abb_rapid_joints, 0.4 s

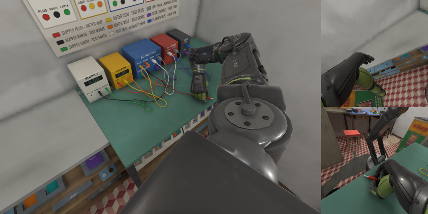R joints 73 72 -118 47 -56 100 44, 215 -601 -3, -41 -15 -90, -35 94 1, 1, tips 18 34 106, 19 57 108, 6 43 74, -10 40 66, -21 39 60. L joints 113 96 -88 141 82 -81 46, 332 326 259, 0 0 -100, -100 0 0, 96, tips 15 12 123, 21 -106 124, 4 -106 125, -13 -107 122, -28 -104 102. Torso joints 458. Base. Head -50 51. Camera 69 -59 571, 40 -48 -78, -77 -64 0
T_ROB_R: MoveAbsJ [72.7,72.0,-117.5,47.0,-56.0,99.6,44.3], vmax, fine, tool0;
T_ROB_R: g_MoveTo 0.9;
T_ROB_R: Set_thumb [17.8,34.2,106.4];
T_ROB_R: Set_index [18.5,56.8,108.3];
T_ROB_R: Set_middle [6.2,43.4,74.0];
T_ROB_R: Set_ring [-10.1,40.4,66.0];
T_ROB_R: Set_little [-21.1,39.5,59.5];
T_ROB_L: MoveAbsJ [112.5,95.9,-87.5,141.4,81.7,-81.4,46.2], vmax, fine, tool0;
T_ROB_L: g_MoveTo 96.0;
T_ROB_L: Set_thumb [15.0,12.0,123.1];
T_ROB_L: Set_index [21.1,-105.7,124.2];
T_ROB_L: Set_middle [4.0,-106.2,125.3];
T_ROB_L: Set_ring [-12.5,-106.9,121.5];
T_ROB_L: Set_little [-28.1,-104.4,102.2];
Set_torso [458.2];
Set_base [0.0,0.0,0.0];
Set_head [-50.3,51.4];

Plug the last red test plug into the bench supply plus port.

T_ROB_R: MoveAbsJ [72.6,71.9,-117.5,46.9,-56.0,99.5,44.2], vmax, fine, tool0;
T_ROB_R: g_MoveTo 0.0;
T_ROB_R: Set_thumb [19.8,46.7,98.9];
T_ROB_R: Set_index [21.1,44.6,100.2];
T_ROB_R: Set_middle [6.2,43.4,71.0];
T_ROB_R: Set_ring [-10.1,40.4,63.0];
T_ROB_R: Set_little [-20.2,39.5,56.2];
